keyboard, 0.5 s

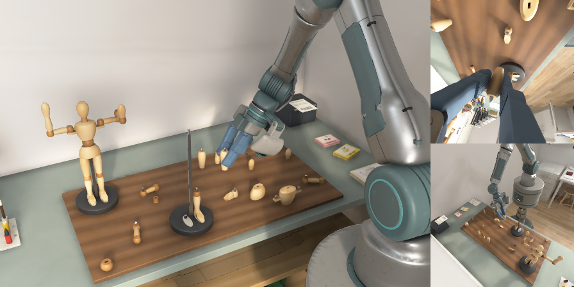R 32 688 1059, -51 85 -15, 38 7 -92, 22. Camera 844, 0 51 86, 100 0 0

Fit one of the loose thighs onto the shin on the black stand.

> a62 r13 s67 k1 x6
